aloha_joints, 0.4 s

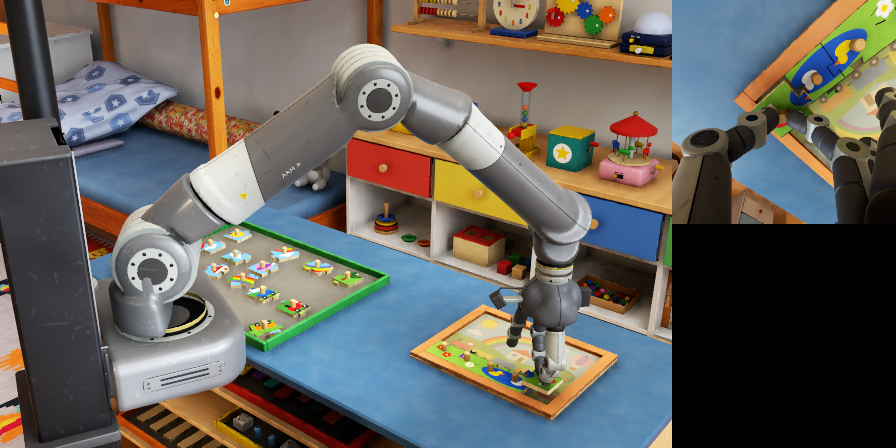R joints 19 48 9 85 -23 56 -90, 670 -125 64, -1 0 -100, 37 93 0, 6, tips 0 -17 175, 30 99 175, 0 12 178, -30 99 175. Torso joints 740. Base. Camera -130 -1078 845, 37 84 -39, 91 -40 -2
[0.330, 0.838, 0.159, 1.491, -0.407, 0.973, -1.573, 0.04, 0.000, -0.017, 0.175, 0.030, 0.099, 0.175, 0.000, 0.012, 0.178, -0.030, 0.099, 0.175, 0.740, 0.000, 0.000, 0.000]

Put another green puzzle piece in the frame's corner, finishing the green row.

[0.329, 0.853, 0.158, 1.494, -0.405, 0.948, -1.563, 0.00, 0.000, -0.007, 0.172, 0.030, 0.099, 0.175, 0.000, -0.005, 0.171, -0.030, 0.099, 0.175, 0.740, 0.000, 0.000, 0.000]
